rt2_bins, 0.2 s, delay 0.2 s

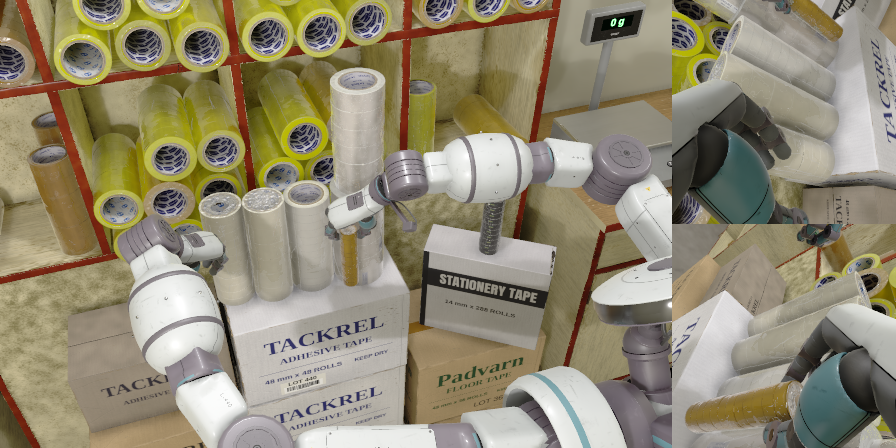R 733 354 1092, 42 -9 -90, 21 98 0, 19, tips 22 31 153, 22 85 155, 9 55 79. L 693 705 1105, 35 18 -92, -49 87 -1, 55, tips 21 -20 153, 30 -95 155, 6 -95 155. Camera -419 690 2122, 74 -20 -64, -29 -96 -4

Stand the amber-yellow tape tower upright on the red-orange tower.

0 126 102 156 127 128 131 247 128 128 128 128 128 128 128 128 128 128 128 128 128 128 128 135 128 128 128 128 128 128 128 128 128
